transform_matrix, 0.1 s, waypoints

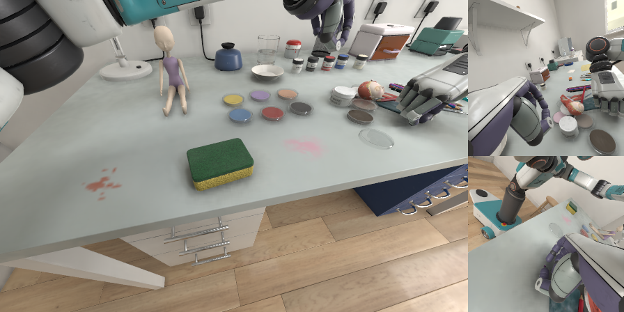R 445 -480 -1, 0 0 -100, -14 99 0, 2, tips 18 33 104, 18 63 104, 7 36 87, -8 31 79, -18 32 70. L 580 -325 126, -14 -52 -84, -61 71 -34, 0, tips 17 -40 104, 20 -52 101, 7 -34 78, -8 -30 71, -17 -31 63. Camera 242 -17 210, 67 -15 -73, -21 -98 0
right matrix: -0.990 -0.138 0.000 0.445 -0.138 0.990 -0.001 -0.480 0.000 -0.001 -1.000 -0.001; gripper: 0.002; thumb: 0.018 0.033 0.104; index: 0.018 0.063 0.104; middle: 0.007 0.036 0.087; ring: -0.008 0.031 0.079; little: -0.018 0.032 0.070
left matrix: -0.780 -0.610 -0.141 0.580 -0.464 0.714 -0.524 -0.325 0.420 -0.344 -0.840 0.126; gripper: 0.000; thumb: 0.017 -0.040 0.104; index: 0.020 -0.052 0.101; middle: 0.007 -0.034 0.078; ring: -0.008 -0.030 0.071; little: -0.017 -0.031 0.063

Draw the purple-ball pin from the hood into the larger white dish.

right matrix: -0.990 -0.139 -0.007 0.445 -0.139 0.990 -0.008 -0.480 0.008 -0.007 -1.000 -0.005; gripper: 0.001; thumb: 0.017 0.033 0.104; ring: -0.008 0.031 0.078
left matrix: -0.776 -0.616 -0.135 0.581 -0.473 0.711 -0.521 -0.325 0.417 -0.340 -0.843 0.126; thumb: 0.018 -0.042 0.102; index: 0.020 -0.050 0.101; ring: -0.008 -0.030 0.070
